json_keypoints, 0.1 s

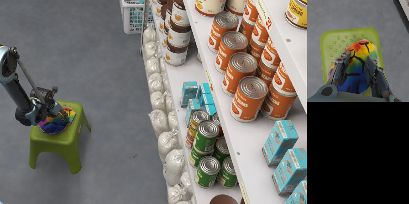R 2 749 270, -6 35 -94, 99 17 0, 52. Camera 1034 -55 1943, -33 54 -77, 80 60 8
{"arm": {"points": [9.1, 707.0, 382.4, -33.2, 742.9, 270.1, 37.7, 754.9, 270.2]}}

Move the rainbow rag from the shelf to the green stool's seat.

{"arm": {"points": [9.0, 706.3, 395.4, -43.0, 740.6, 283.1, 47.2, 756.0, 283.3]}}
